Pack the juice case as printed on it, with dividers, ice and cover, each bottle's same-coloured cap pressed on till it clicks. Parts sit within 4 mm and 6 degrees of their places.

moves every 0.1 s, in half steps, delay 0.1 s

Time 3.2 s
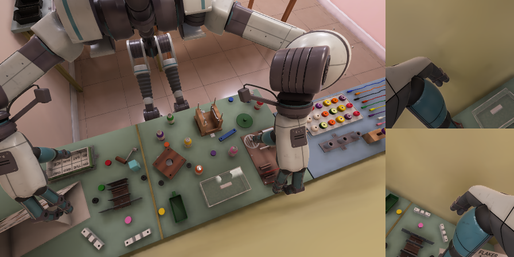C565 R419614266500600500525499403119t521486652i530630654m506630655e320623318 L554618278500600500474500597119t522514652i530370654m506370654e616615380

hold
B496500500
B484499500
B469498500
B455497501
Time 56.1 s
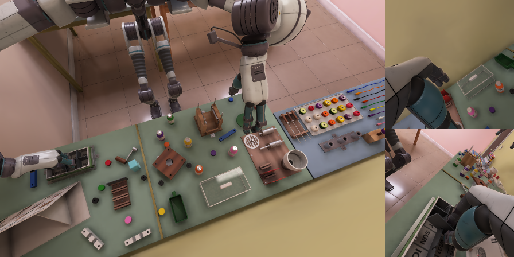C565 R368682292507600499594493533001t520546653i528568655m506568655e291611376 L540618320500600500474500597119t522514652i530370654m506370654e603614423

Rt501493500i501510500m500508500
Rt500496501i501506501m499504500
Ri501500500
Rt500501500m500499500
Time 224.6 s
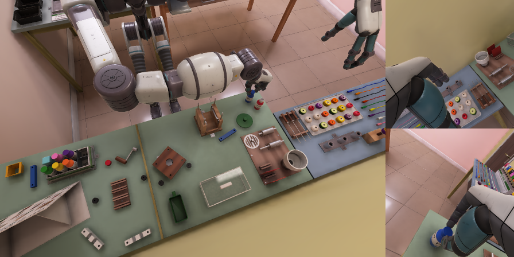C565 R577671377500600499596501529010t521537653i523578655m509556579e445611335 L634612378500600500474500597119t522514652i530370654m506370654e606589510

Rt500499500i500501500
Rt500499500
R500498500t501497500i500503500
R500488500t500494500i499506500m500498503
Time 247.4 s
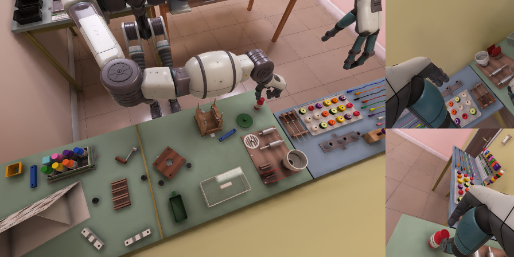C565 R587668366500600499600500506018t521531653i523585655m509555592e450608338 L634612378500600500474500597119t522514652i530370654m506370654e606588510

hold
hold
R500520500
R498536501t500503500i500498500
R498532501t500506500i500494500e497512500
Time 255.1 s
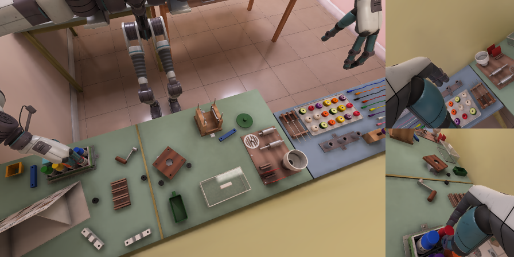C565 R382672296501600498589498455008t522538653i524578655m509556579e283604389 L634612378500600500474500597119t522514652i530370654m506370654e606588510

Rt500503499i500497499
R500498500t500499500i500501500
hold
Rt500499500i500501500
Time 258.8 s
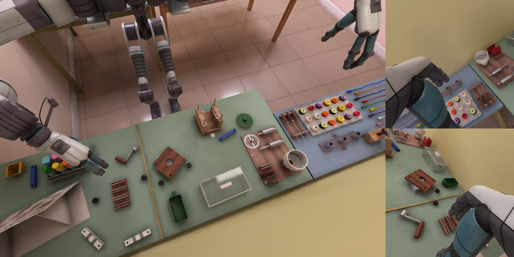C565 R411658290501600499582499443079t521510653i529610655m506609654e294603371 L634612378500600500474500597119t522514652i530370654m506370654e606589510

R607504481500514500500t500509500i501490500m500489500
R607504481498516501500t500509500i500490500m500489500
R609504480497516500500t500508500i500489500m500489500e577500429
R607504481499516498500t500508500i500489500m500489500e584498431
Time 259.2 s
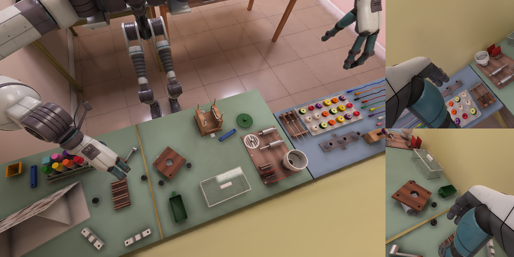C565 R434658286500600499575499434054t521522653i530598655m506595655e309604355 L634612378500600500474500597119t522514652i530370654m506370654e606589510

R606504479500516500500t500509500i500489500m500489500e588502433
R606506479498516501500t500509500i500489500m500490500e594506436
R607504481498514501500t500508500i500493500m500495500e598504441
R607504481497514500500t500504500i500494500m500496500e600504447
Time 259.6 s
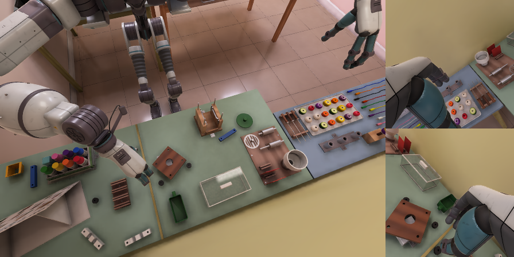C565 R457659282500600500566500425030t521532654i530584655m506582655e328605340 L634612378500600500474500597119t522514652i530370654m506370654e606589510

R606504479497516500500t500500499i500497499m500499499e605502450
R606504479500516500500t500504499i500495499m500497500e609504455
R607504481500516500500t500502500i500499500m500499500e612502460
R607506481498516501500e608504468
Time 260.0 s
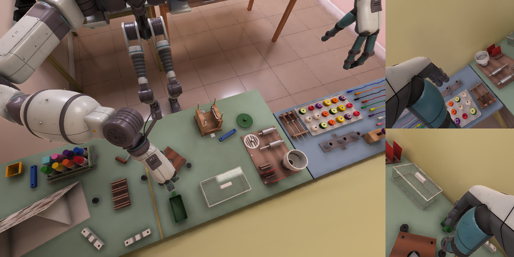C565 R480660278500600500558500418023t521536653i530579654m506580654e350605330 L634612378500600500474500597119t522514652i530370654m506370654e606588510

R606504479497516500500m500501500e610506474
R607504481497516500500e613502479
R607506481498514501500e615498485
R606508479498514501500e622500490
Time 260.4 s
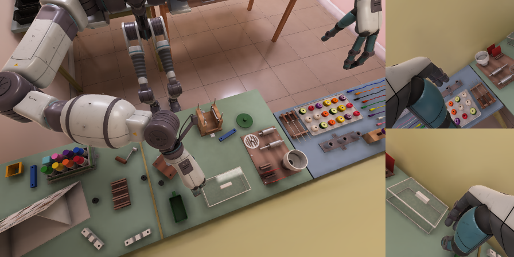C565 R503661274500600500548500412023t521536653i530579655m506580654e374606324 L634612378500600500474500597119t522514652i530370654m506370654e606588510

R606508479498516501500e620504499
R605510480498516501500e622506505
R590514484499514498500e605506508
R568520488499510498500
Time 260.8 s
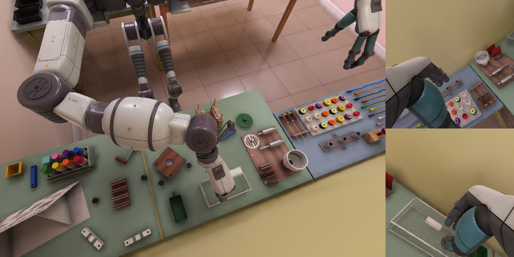C565 R526663270499600500538501407023t521536653i530579655m506580654e401606323 L634612378500600500474500597119t522514652i530370654m506370654e606588510

R537514490497506500500
R514506495
hold
hold
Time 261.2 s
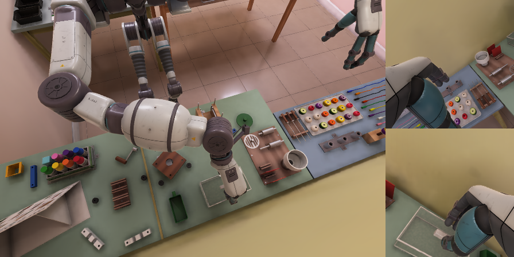C565 R533665268500600500534500406023t521536653i530579655m506580654e412607324 L634612378500600500474500597119t522514652i530370654m506370654e606589510

R499526498
R499546498t500502500i500497500m500498500
R499542498t500506500i500494500m500495500
R499518498i500494500
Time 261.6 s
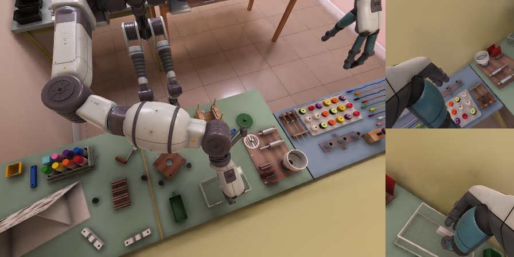C565 R533671268500600500534500406021t521537653i530578655m506579655e412610325 L634612378500600500474500597119t522514652i530370654m506370654e606589510

Rt500505500i500494500m500495500
Rt500505500i500494500m500495500
Rt500505500i500498500m500495500
Rt500500499i500499499m500495500
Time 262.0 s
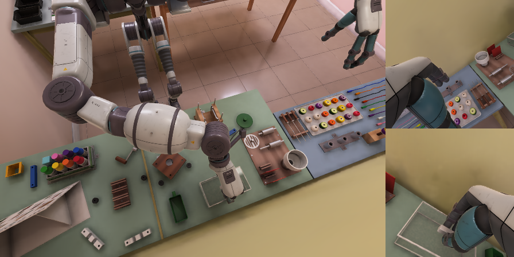C565 R533672268500600499534499406010t521542654i530572656m506573655e412612325 L634612378500600500474500597119t522514652i530370654m506370654e606589510

Rt500505498i500495498m500499499
R500498500t501512496i500490497m500497498
R500472500t502519494i499487496m500496497e499480498
R498440501t502520494i499487496e493464498
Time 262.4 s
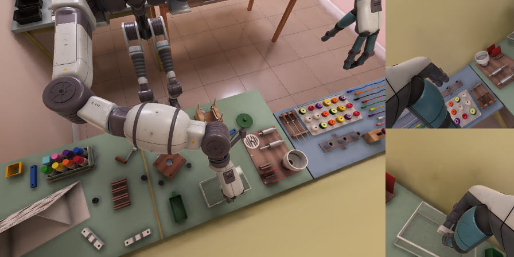C565 R533672268500600500534500406008t521543653i530570655m506572654e412612325 L634612378500600500474500597119t522514652i530370654m506370654e606589510

R491410501m500495498e489450495
R482398503e479448495
R469392505i500487495e466446495
R456400507e456450495
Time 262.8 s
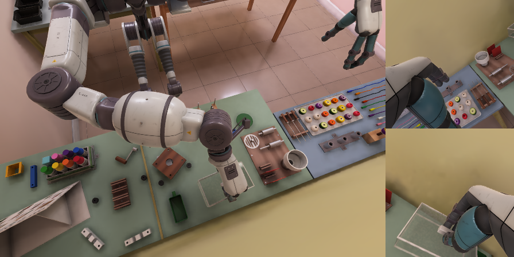C565 R530652268500600499534499406007t521544653i530571655m506572654e410602324 L634612378500600500474500597119t522514652i530370654m506370654e606588510

R438412510e439456495
R421428511e420462496
R406448514
R396468517503502500500
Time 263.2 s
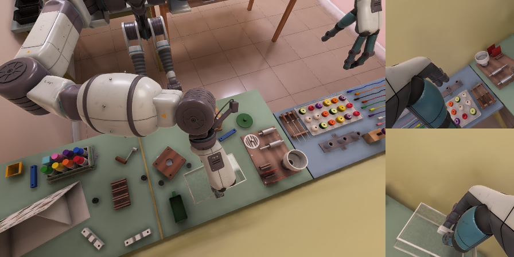C565 R516635271500600499534499406007t521544653i530570655m506572655e397593323 L634612378500600500474500597119t522514652i530370654m506370654e606588510

R391486518e395498505
R389496517e391500510
R389500517e390504516
R389502517e394506521
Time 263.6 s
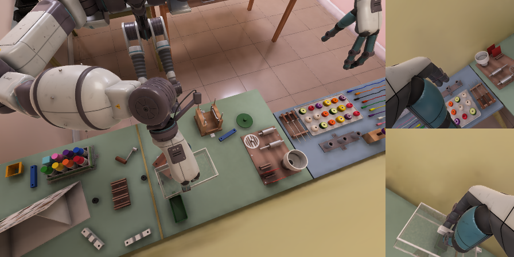C565 R493632275501600499533499406007t521544653i530570655m506572655e374592324 L634612378500600500474500597119t522514652i530370654m506370654e606588510

R390502519e397506526
R390502519e395502532
R389502517e394504538
R389502517e399508542
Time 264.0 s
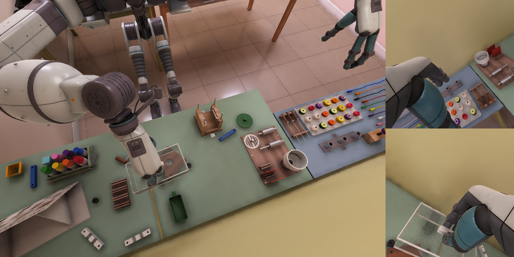C565 R470632279501600499533499406007t521544653i530570655m506572655e351593329 L634612378500600500474500597119t522514652i530370654m506370654e606588510

R390502519501502502500e398506547
R390500519e400502553
R390500519e405508557
R389500517e407504563
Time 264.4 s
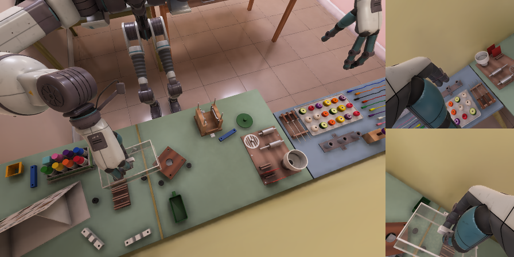C565 R446632283500600499532499405007t521544653i530570655m506572655e330594339 L634612378500600500474500597119t522514652i530370654m506370654e606589510

R389502517
R391500518
R391500518
R390500519503502500500
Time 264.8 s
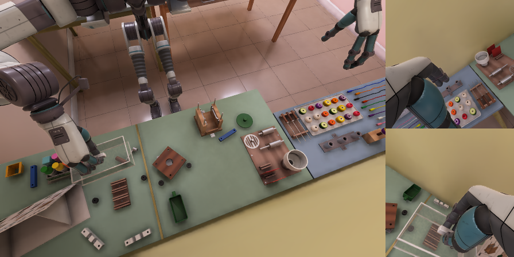C565 R422632286500600499532499405007t521544653i530570655m506572655e310596354 L634612378500600500474500597119t522514652i530370654m506370654e606588510

R390498519e425500584
R391498518t503518494m501494497e429500586
R391502518e435502590 Le500502500
R391506518
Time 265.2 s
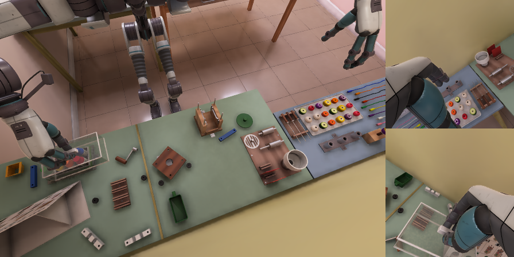C565 R399632291500600500532500405007t521544653i530570655m506572654e294597372 L634613378500600500474500597119t522514652i530370654m506370654e606589510

R393510516
R394528518
R406546517500502500500
R421564513
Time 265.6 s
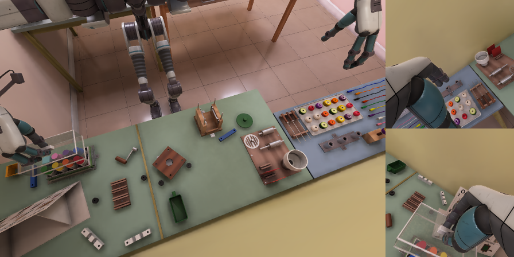C565 R376636294500600500532500405007t521543653i530570655m506572654e282598391 L634612378500600500474500597119t522514652i530370654m506370654e606588510

R450570507
R477564502
R494540502
hold
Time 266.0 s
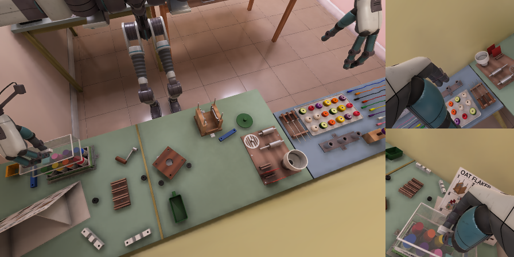C565 R366650296500600500531500405007t521543653i530570655m506572654e278600403 L634612378500600500474500597119t522514652i530370654m506370654e606588510

hold
R500498500
R499502498
R500516497500504497500
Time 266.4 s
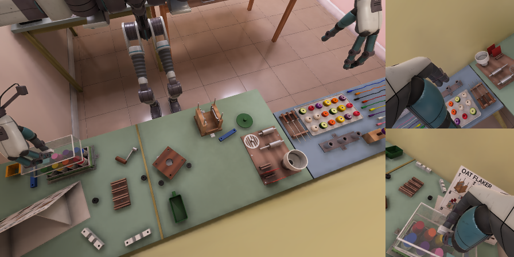C565 R366650296500600500531500405007t521543653i530570655m506572654e278600403 L634612378500600500474500597119t522514652i530370654m506370654e606588510

R500534497498508494500
R500554497498508494500
R498562501
R498542501
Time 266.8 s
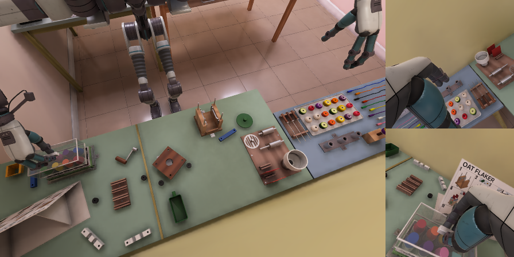C565 R366659295503600499527498404007t521543653i530570655m506572654e277600404 L634612378500600500474500597119t522514652i530370654m506370654e606588510

R500514500
hold
hold
R500500500
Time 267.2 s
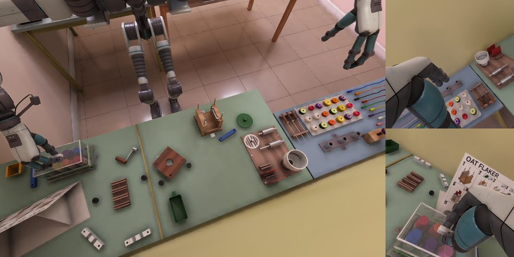C565 R367663296503600499527498404007t521543653i530570655m506572654e277601404 L634612378500600500474500597119t522514652i530370654m506370654e606588510

R498502501498500501500
R498506501
R498508501
R500510500
R500510500
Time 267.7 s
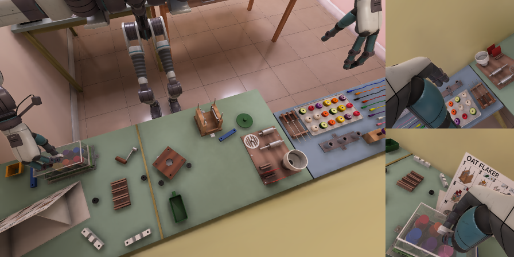C565 R366664296503600498527498404007t521543653i530570655m506572654e277601404 L634612378500600500474500597119t522514652i530370654m506370654e606588510

R500510500
R500508500t504519494
R500508500
hold
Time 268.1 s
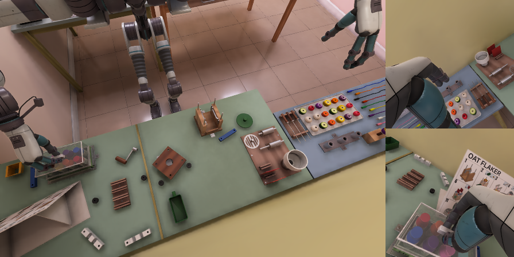C565 R366666296503600498527498404007t522543653i530570655m506572654e277601404 L634612378500600500474500597119t522514652i530370654m506370654e606588510

R500500500
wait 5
Rt503518494
Rt502509498i499494498m500497499
R500498500t500499500i500501500m500501500
hold
Rm500501500
Rt500500499i500501500m500501500
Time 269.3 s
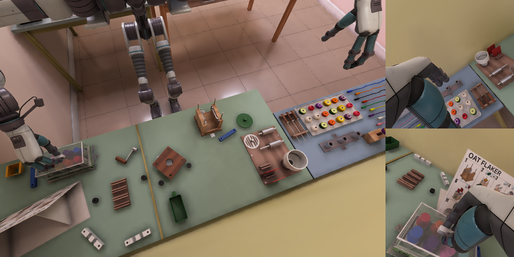C565 R366666296503600498527498404011t521541654i530572655m506573654e277601404 L634612378500600500474500597119t522514652i530370654m506370654e606588510

R500496500t500499500m500502500
R500484500t500495500i500506500m500505500
R500468500t500494500i500507499m500506500
R500442500t500497500i500505499m500504500
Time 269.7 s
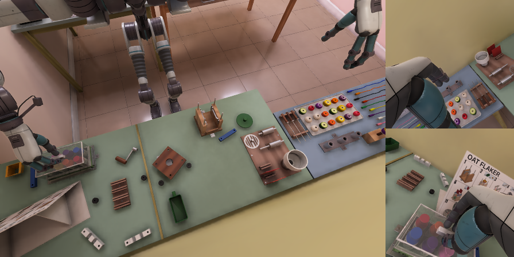C565 R366664296503600498527498404016t521539653i530575655m506577654e277601404 L634612378500600500474500597119t522514652i530370654m506370654e606588510

R500418500m500501500
R500408500
R500410500
R500428500
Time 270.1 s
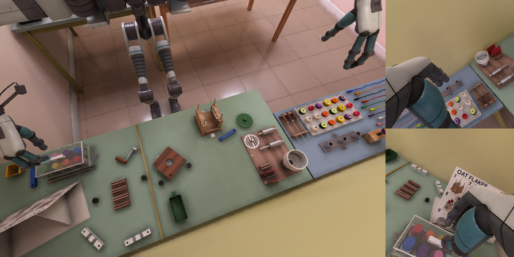C565 R366647296503600498526497404021t521537653i530579654m506579654e277599404 L634612378500600500474500597119t522514652i530370654m506370654e606588510

R502448499i499500500
R502472499
hold
hold
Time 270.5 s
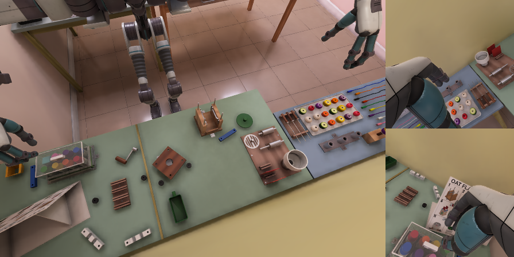C565 R366637296503600498526498404021t521537653i530579654m506579654e278599403 L634612378500600500474500597119t522514652i530370654m506370654e606588510

hold
hold
hold
hold
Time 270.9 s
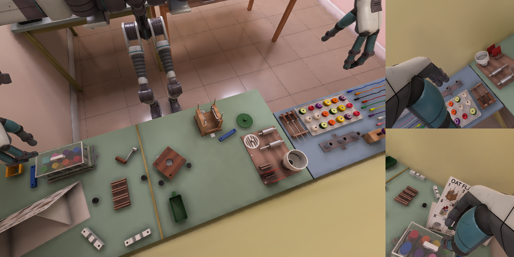C565 R366637296503600498526498404021t521537653i529579654m506579654e278599403 L634612378500600500474500597119t522514652i530370654m506370654e606588510

hold
hold
hold
hold
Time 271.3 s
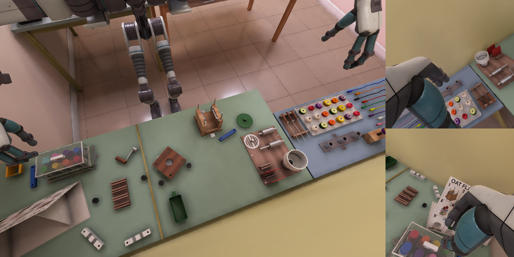C565 R366637296503600498526498404021t521537653i529579654m506579654e278599403 L634612378500600500474500597119t522514652i530370654m506370654e606588510

done
